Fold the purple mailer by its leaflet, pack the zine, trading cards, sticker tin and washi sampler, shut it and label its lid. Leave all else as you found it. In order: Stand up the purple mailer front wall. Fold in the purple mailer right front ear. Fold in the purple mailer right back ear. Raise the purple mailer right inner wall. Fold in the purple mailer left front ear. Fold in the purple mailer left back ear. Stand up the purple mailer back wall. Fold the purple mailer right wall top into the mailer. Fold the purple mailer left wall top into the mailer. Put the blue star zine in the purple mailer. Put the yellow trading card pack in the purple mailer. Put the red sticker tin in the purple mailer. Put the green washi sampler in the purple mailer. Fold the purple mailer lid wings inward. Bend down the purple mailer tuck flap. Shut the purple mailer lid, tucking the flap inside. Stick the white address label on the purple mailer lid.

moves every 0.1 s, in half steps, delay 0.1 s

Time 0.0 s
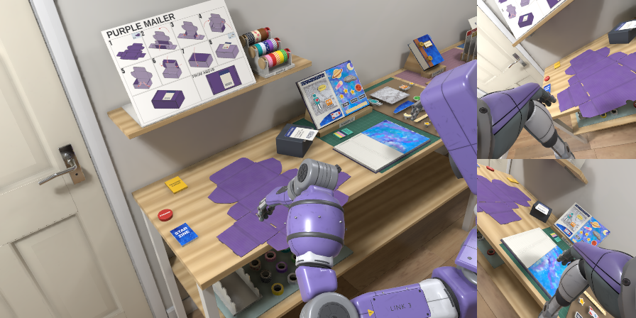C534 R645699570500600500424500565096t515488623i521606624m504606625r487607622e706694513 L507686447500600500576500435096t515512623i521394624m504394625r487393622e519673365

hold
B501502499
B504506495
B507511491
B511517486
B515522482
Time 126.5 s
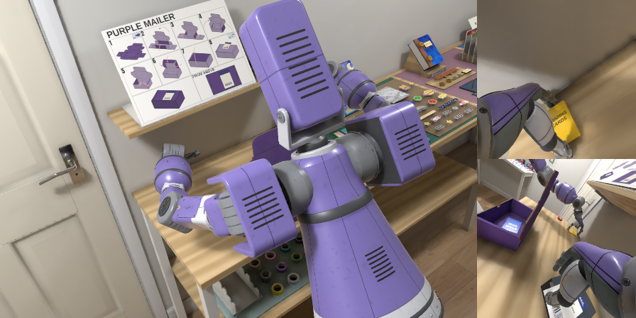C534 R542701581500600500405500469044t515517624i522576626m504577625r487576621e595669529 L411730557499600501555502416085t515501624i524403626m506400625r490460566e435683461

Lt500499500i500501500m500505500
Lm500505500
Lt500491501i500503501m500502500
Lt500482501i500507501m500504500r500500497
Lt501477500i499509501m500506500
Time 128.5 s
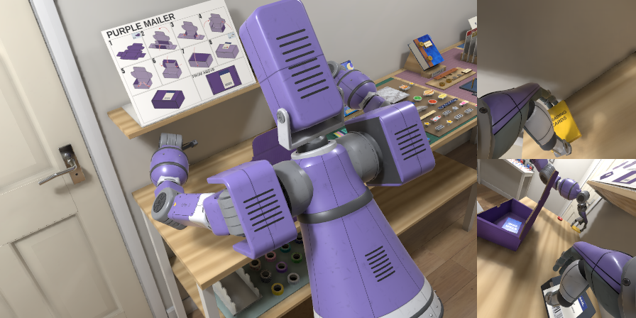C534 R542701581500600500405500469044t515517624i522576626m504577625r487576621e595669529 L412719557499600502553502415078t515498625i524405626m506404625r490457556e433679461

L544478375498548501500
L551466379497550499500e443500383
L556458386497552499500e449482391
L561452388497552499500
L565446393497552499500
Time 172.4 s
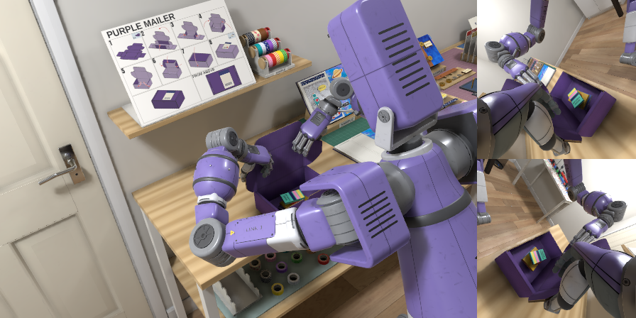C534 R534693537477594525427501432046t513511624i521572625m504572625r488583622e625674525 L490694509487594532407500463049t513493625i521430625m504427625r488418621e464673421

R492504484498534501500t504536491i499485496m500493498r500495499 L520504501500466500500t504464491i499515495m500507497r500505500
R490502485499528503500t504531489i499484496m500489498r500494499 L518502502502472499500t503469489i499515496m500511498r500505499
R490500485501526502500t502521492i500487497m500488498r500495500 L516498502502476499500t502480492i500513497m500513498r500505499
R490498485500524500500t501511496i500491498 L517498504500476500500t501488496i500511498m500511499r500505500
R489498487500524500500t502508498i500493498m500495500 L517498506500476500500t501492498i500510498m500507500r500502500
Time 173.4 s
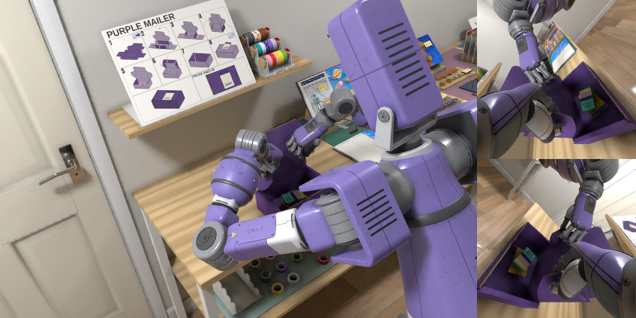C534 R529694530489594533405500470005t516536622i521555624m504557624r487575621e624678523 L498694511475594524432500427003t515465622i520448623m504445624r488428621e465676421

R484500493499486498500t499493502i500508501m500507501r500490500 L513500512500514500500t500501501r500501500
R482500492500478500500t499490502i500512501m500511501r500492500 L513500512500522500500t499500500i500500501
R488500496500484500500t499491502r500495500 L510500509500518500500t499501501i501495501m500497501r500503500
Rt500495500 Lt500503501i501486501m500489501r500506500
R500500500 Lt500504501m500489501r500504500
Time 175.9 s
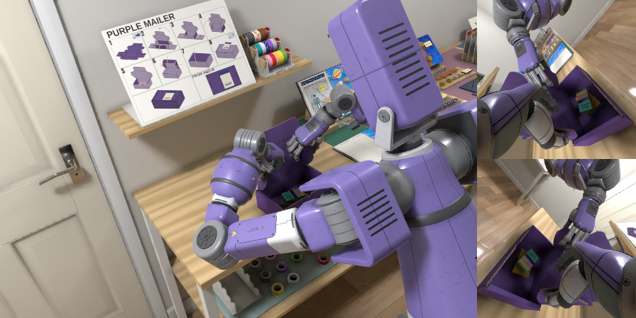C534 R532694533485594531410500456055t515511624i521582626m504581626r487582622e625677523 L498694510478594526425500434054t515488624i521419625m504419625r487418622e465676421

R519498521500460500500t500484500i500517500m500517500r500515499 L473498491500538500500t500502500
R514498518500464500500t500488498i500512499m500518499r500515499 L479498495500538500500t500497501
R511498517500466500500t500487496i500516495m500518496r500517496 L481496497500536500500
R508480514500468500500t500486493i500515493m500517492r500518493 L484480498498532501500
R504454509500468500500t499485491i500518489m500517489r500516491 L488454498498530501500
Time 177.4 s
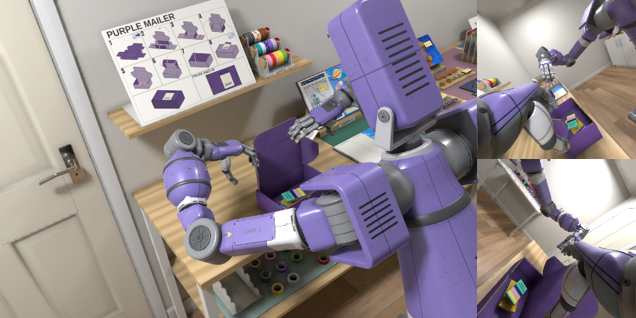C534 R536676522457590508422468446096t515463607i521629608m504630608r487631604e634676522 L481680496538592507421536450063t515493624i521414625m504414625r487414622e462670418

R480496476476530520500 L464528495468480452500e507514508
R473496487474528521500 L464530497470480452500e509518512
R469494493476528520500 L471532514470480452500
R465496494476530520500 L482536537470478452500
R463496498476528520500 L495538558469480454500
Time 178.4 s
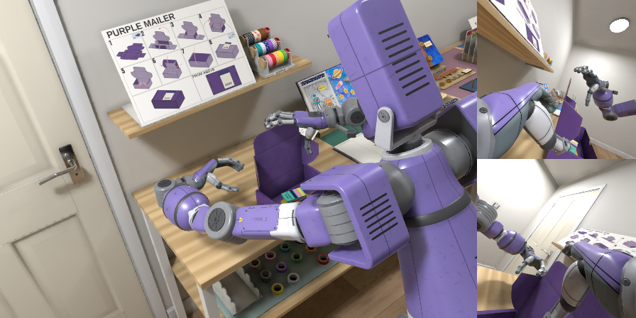C534 R513673520433575501426433501096t515463607i521629608m504630608r487631604e628692514 L474693508591540495476544414063t515493624i521414625m504414625r487414622e471675438

hold
hold
R495526510500498500500
R493548520500494500500 L500500500
R496544517
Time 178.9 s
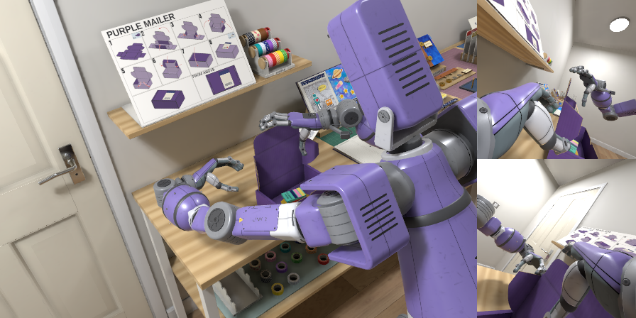C534 R511677522433574501426433500096t515463607i521629608m504630608r487631604e625692514 L474692508591541495476544414063t515493624i521414625m504414625r487414622e471675438

R501526504
R514512480
R526506462
R534508455i500500499
R533512453m501499500
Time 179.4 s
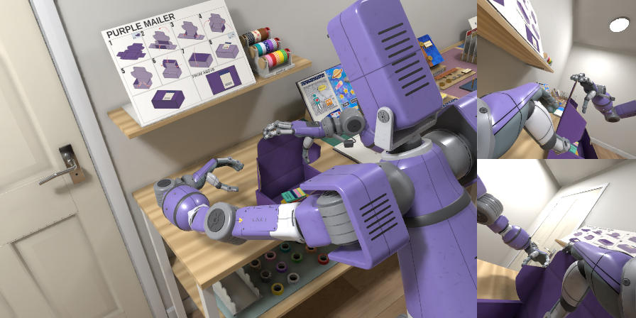C534 R514682518433574500426433499096t515463607i521629607m503631608r487631604e629694511 L474692508591541495476544414063t515493624i521414625m504414625r487414622e471675437

R536522449m501498500
R538534444
R539546446500500494500
R540558450499500486500i500499501m501497502
R536566460499498477500i500497503m502495503
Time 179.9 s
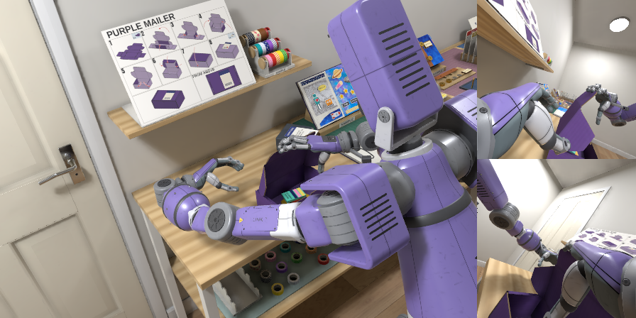C534 R524689505434575500425434500096t515463607i522633604m503635605r487631604e640699503 L474692508591541495476544414063t515493624i521414625m504414625r487414622e471675437

R528570474499498470500i499496504m502492505
R520564486499500466500i498496504m502491506
R512554497498500468500m502490506
R501544508498500468500i499500500
R495534519500500472500i500501498m501494503r501497502
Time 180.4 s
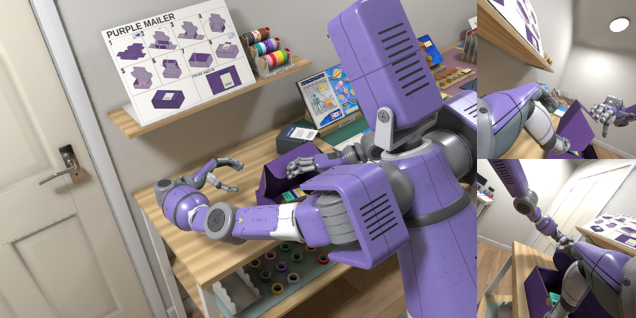C534 R531704500453588500412453499096t515463607i521628609m505629609r487633603e645699500 L474692508591541495476544414063t515493624i521414625m504414625r487414622e471675437

R493520516499500481500m500499500
Ri500501499m499504498r499494504
Rm499505498
Rm499504498
Rr500501500
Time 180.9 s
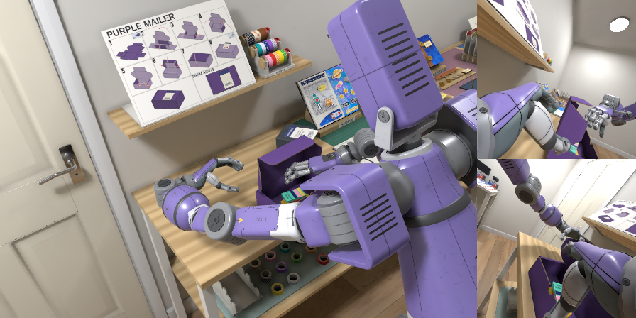C534 R530708502462593500407462499096t515463607i521630607m505629609r488629605e640698503 L474692508591541495476544414063t515493624i521414625m504414625r487414622e471675437

Rr500502499
hold
hold
R503498503500498500500t501501500m500499501
R527492519502484499500t500506505i500494505m500494505r500494505
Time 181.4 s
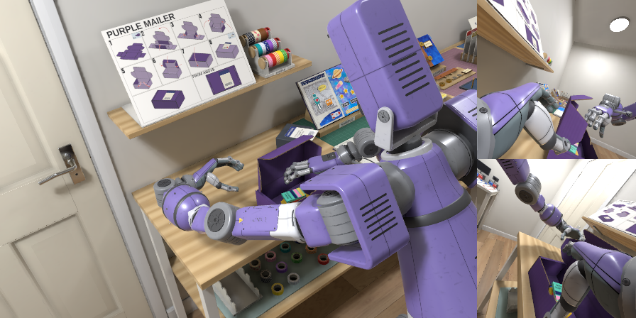C534 R530707502462593499407462499096t515463607i521630607m504631608r488631605e640698504 L474692508591541495476544414063t515493624i521414625m504414625r487414622e471675437

R551484538502472499500t500512510i500488510m500488510r500488510
R564478548500466500500i500488510m500488510r500488510e558430527
R567474549498464501500t500509506i500488509m500488509r500488509e548440518
R564474548498464501500t500506503i500487508m500487508r500488508e533454513
R559474548496466501500i500486507m500487506r500487506e517470511
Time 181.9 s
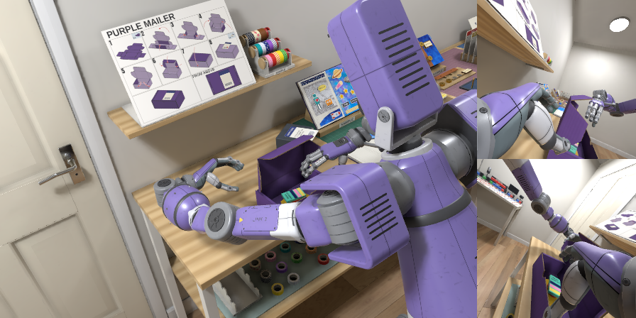C534 R544702512464593490411463475096t515476617i521615619m504615621r488616617e651685509 L474692508591541495476544414063t515493624i521414625m504414625r487414622e471675437

R550468556489472504500t500504502i500486505m500487503r500487503
R540462564479478506500t500505503i500488502m500488501r500488501
R529460568471482509500t500508504i500491500m500488500r500489500
R523460568468486511500t500508504i500490500m500488500r500488500
R518460568466488511500t500511503i500495500m500489500r500489500
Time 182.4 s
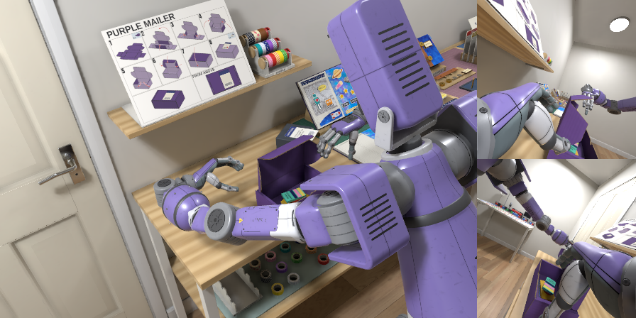C534 R555693526462587468421451463094t515485622i521595625m504594625r488595621e650681513 L474692508591541495476544414063t515493624i521414625m504414625r487414622e471675437

R516462567466490511500t500511502i500494500m500495500r500495500
R504466561466492511500t500509501i500495500m500497500r500497500
R488470552465492509500t500510500
R463480538465492509500t500504500i500499500
R443486529466494511500t500510501i500494500m500496500
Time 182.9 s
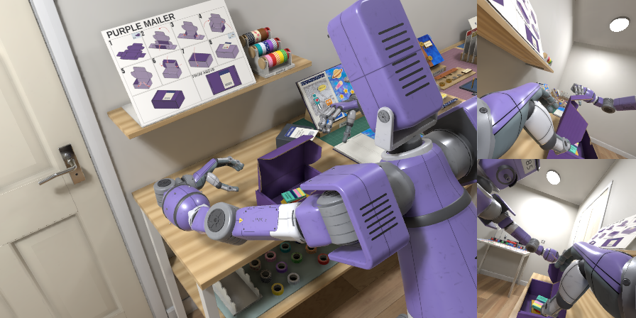C534 R556683541457567440430433475070t515501624i521586625m504586625r488587621e635681520 L474692508591541495476544414063t515493624i521414625m504414625r487414622e471675437

R432490523466496511500t500502500i501500500m499500500
R435492521469498510500t500504500i500501500
R458496512481498505500
Rt500506500i500496500m500498500
Rt501516499i500490499m501494499
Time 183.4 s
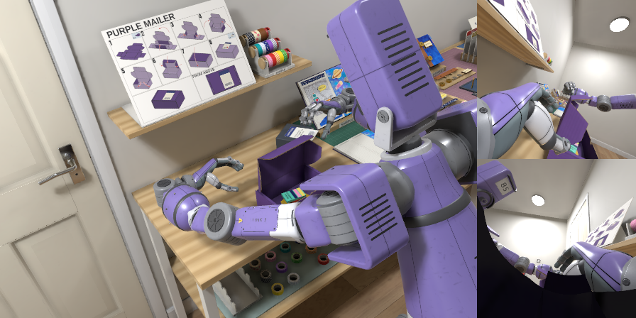C534 R542679545455546424437423491064t515507625i521586625m504586625r488587621e612679523 L474693508591541495476544414063t515493624i521414625m504414625r487414622e471675437

R502502499500502500500t500501500i500499500m500499500
Rt500495500i500505500m500503500
hold
Rm500502500
R499502496503500501500 L510500503501500502500
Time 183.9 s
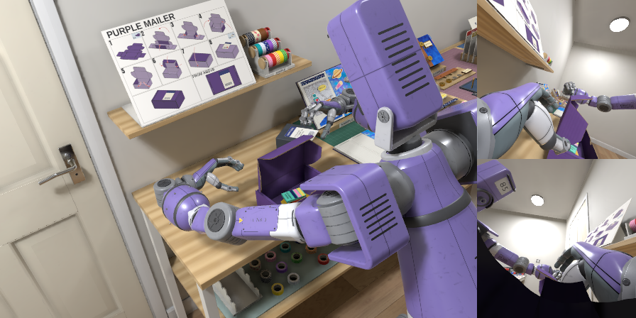C534 R542680545454546424437423491062t515508625i521585625m504586625r488587621e612679523 L474692508591541495476544414063t515493624i521414625m504414625r487414622e471675437

R495512483509500505500 L539502513509498505500
R493522471514500509500 L569502522514496509500
R484522465512500508500 L578500523514496508500e505540457
R468514467506500504500 L568498525508496503500
R459512471e493512492 L552502523
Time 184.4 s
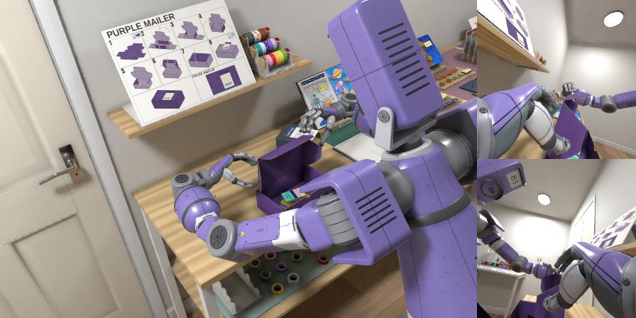C534 R539684539452550428441421485063t515508625i521586625m504586625r488587621e615684520 L488693512589546501475550417063t515493624i521414625m504414625r487414622e472683430

R460514475 L542502520
R475514475507500506500 L534504510506500504500
R501516470521500515500 L527504492520500514500
R519518467530502521500 L521506477530500522500t499498500
R523520465532500522500 L518508474533500524500t499497500
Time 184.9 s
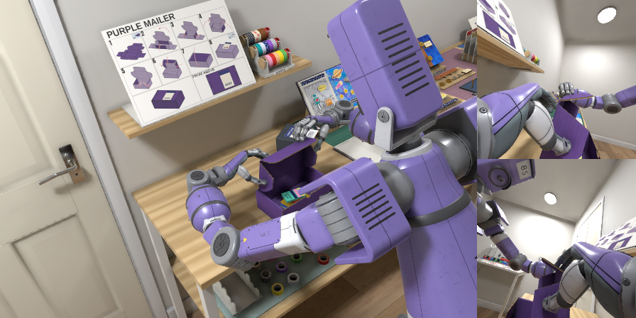C534 R534687532448553433446419477064t516507625i521586625m504587625r488587621e615688518 L497694514585552506472556422065t516494624i521414625m504414625r487414622e473687427

R522524468532500522500t499501499 L516510474532500522500t499497500
R519526471532500522500 L516514476531500520500
R518526474530498521500i500499501m500499501 L515516479530500521500t499497500
R515526477524496518500m500498501 L514516482527500519500i500501500
R514526480521494515500i500498500e515508490 L512516482526500518500e504510471
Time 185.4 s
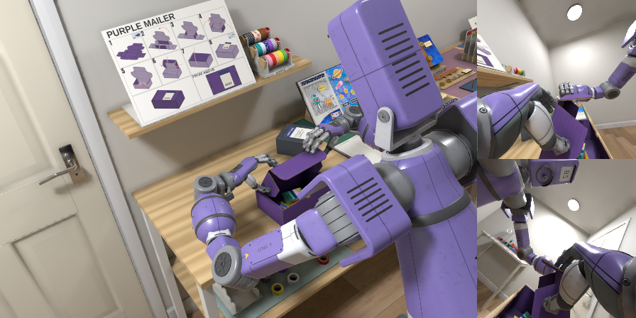C534 R539693525437558449463419454064t515508624i521587626m504587625r488587621e624695512 L501697509573564523459568439063t515492624i521413625m504414625r487414622e474692417

R512528482520488512500i500498500 L512516482526502516500e504510471
R511530485521484509500t499501501 L511518485526500518500
R509534486522482506500 L513522484530500521500
R506528489517484506500m501497500 L509524484529500514500
R502516495510492503500t500501500m501497499 L500526485525500499500i500501500
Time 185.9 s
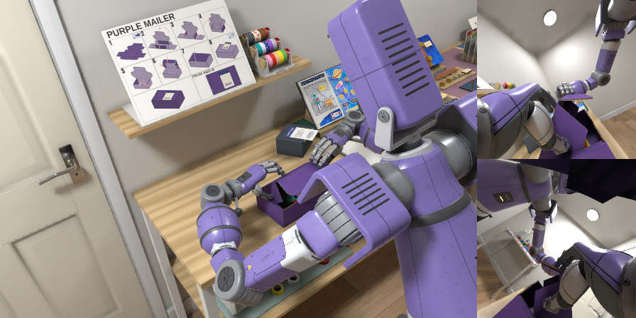C534 R542701521437561452477426436063t514508625i521585626m504587626r488587621e625696511 L503702505562568539447573457063t515492624i521414625m504414625r487414622e476696409

Ri500501500m500498499r500499500 L496524489517500489500t500498500i500502500
Rt501505500i500499500r500495500 L495516493
Rt501507500i500498500 Lt501503500
L502508499499502498500t501506500i501505501
Ri500498500m500497500r500497500 Lt501507500
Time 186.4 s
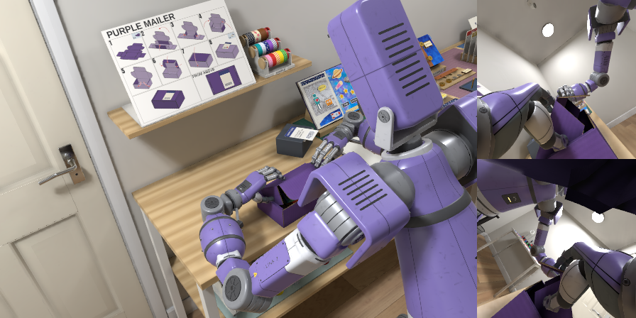C534 R542702521437562453479428434060t515511625i521584626m504587625r488582621e624696511 L503705503564561546450579465058t514486624i521411625m504414625r487414622e479700406

Rt499502500r500497500 Lt501509500i501506500
Rt499501500 Lt501510500i501507500
R514496497499504498500t499500500 Lt502511500
R542488488496512491500i500500499 Lt502512500
R561486474495522483500m500498500r500499500 Lt502513500i500506500
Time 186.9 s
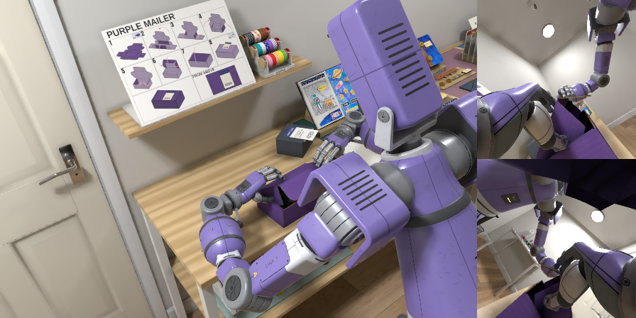C534 R544701520437563454477428435057t515512625i521583626m504584625r488579621e626696510 L503705503565560546450580466058t514487624i521413626m504414625r487414622e479700406

R553490460494532474500t500496500i500503500m500502500r500507500 Lt502514500
R531494447493536471500e609482459 Lt502514500
R504496440493538471500 Lt502515500
R477498432493538471500
R449498424492536473500 Lt503516499
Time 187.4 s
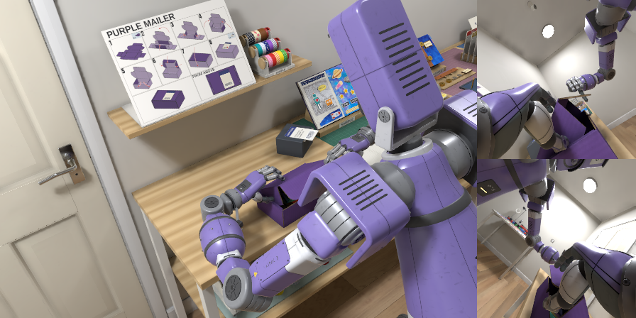C534 R553700508443576469441436451062t515508625i521585626m504586625r488586621e652693501 L503704503565560546450580466058t514488625i521415626m504414625r487414622e479700406

R427498423494530479500 Lt503517499
R413498427496518489500
R423506446 Lt503518499i501503500
R451524480 Lt503519498
R477536507 Li501502500
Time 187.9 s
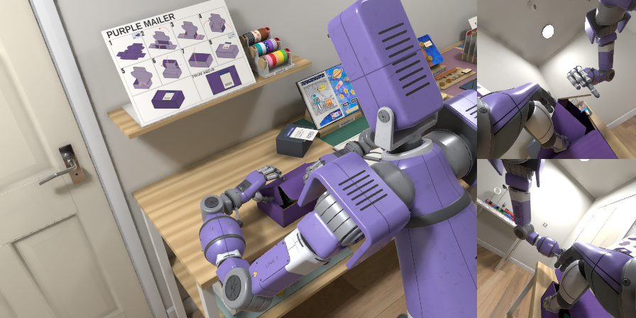C534 R535701492448582475426442465063t515508625i521586626m504586625r488586621e648694503 L503704503565560546450580466058t515488625i521416626m504414625r487414622e479700406

R487538516 Lt503520498
R487534516 Lt502517499i500502500r500501500
R485530517 Lt501503500i499503500m500502500r500507500
R486524518r499500500 Lt501499500
R483520522 Lt502499500i500503500
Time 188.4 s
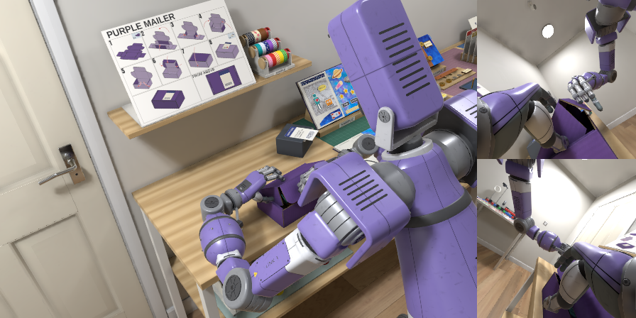C534 R532710495448581475426442465063t515508625i521586626m504586625r488586621e644699501 L503704503565560546450580466056t514487625i521416626m504415625r487418622e479700406

R486518520 L503508503496500501500t502498500i500507500m500504500r500505500
R496518506 L506508504491500510500t502500500m500505500r500505500
R503520497 L506508504487500516500t501501500r500505500
R505518491 L508506503486500518500t501502500
R506518493r498500501 L509508505484500519500t501504501i500502500
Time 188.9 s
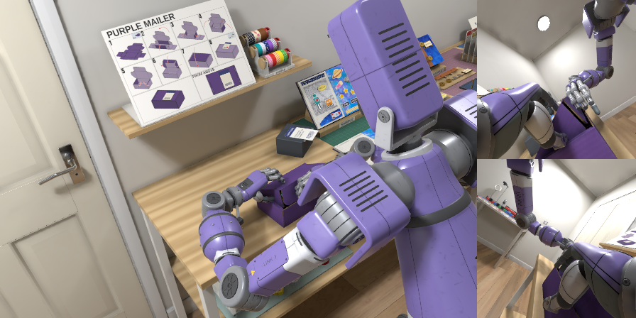C534 R531714497448581475427442465063t515508625i521586626m504586625r488587621e641700500 L503706503560568542444573461047t514483624i521421626m504421625r488425622e478698406

R507518491 L509508507482500524500
R506516493r499499501 L509510505479500528500
L506512504481500527500t501505500e474468510
Rr501499500 L503512503485500521500i501501500
Rr501500499 L503510501490498513500
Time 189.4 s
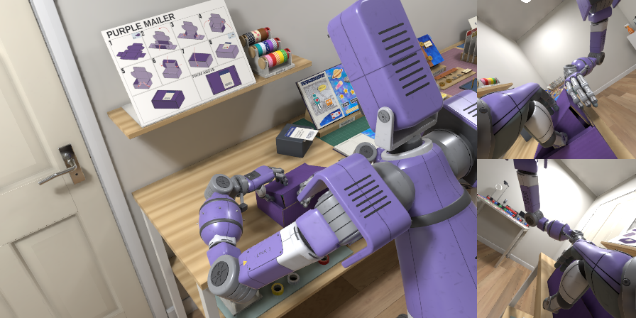C534 R532718496448582475426442465063t515508625i521586626m504586625r487586622e643701498 L504707504543585531430553452046t515482624i521420626m504421625r488426622e472691408

hold
Lt500506500i500501500
hold
R507498495 L499506498494500507500t500507500m500499500r500499500
R518492486 L500502500487500516500t500508501i500498500m500497500r500495500
R536484492 L502498499482500524500t500510501i500495500m500494500r500490500
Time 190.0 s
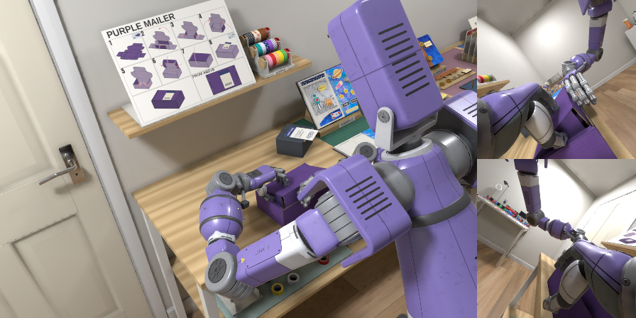C534 R532717495448582475426442465063t515508625i521586626m504586625r487586621e644701498 L504707504540587529429549450047t515482624i521420626m504421625r488426622e470689409

R551474514 L503496501479500528500i500494500m500494500r500489500
R561468534e554456507 L504498500479500528500t500506500i500495500
R566466543e554452507 L507502497479500530500
R567466545499502498500 L509510496478500532500i501498500
R564470548501506497500 L509514496476500533500
